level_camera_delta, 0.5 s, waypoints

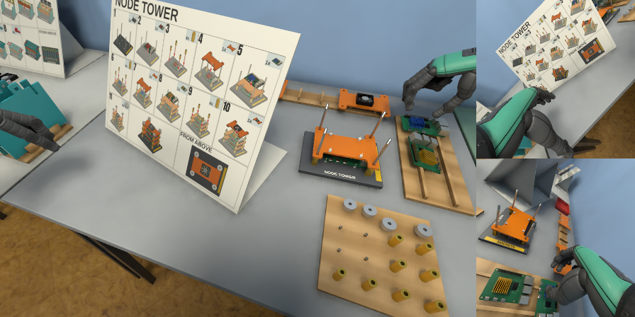R 389 299 398, -4 100 1, -83 -4 56, 36, tips 15 21 124, 24 72 125, 6 72 125, -10 40 66, -22 39 60. L -347 258 215, 0 100 0, -55 0 -84, 96, tips 15 12 123, 21 -106 124, 4 -106 125, -13 -107 122, -28 -104 102. Base. Head 5 34. Camera 381, -2 75 66, 100 2 0

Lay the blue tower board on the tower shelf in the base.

R532524512501473499499t500500500i500500500m500499500r500500499l501500500 L500500499500498500500 B500500500
